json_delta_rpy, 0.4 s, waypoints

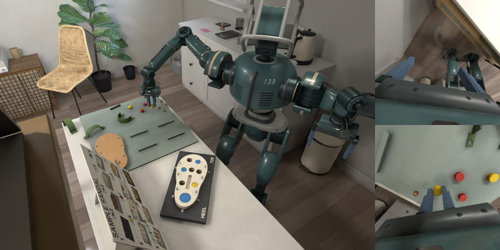R 175 -574 60, 1 -1 -100, 40 -91 1, 21. L 258 343 252, 0 0 -100, 0 -100 0, 110. Base. Camera 1044 278 876, -64 -44 -63, -55 83 -2

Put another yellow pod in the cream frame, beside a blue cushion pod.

{"right": {"position": {"x": 76.4, "y": 118.3, "z": 25.3}, "rotation": {"roll": 0.1, "pitch": 0.1, "yaw": 0.1}, "grip": 0.16}, "left": {"position": {"x": 0.1, "y": 0.1, "z": -0.2}}, "base": {"forward": -0.1, "left": -0.2, "turn_left": 0.0}}
